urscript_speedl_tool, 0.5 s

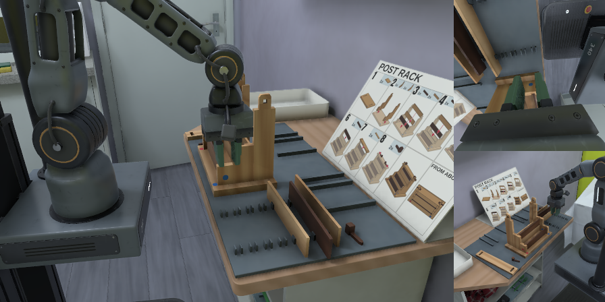R -6 319 658, 0 100 0, -98 0 -22, 22. Base. Camera 457, -1 42 91, 100 2 0

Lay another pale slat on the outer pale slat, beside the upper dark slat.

speedl(in_tool([0.154, -0.144, 0.062, -0.01, -0.01, -0.02]), a=5)
rq_move(195)
set_base([0.000, 0.000, 0.000])
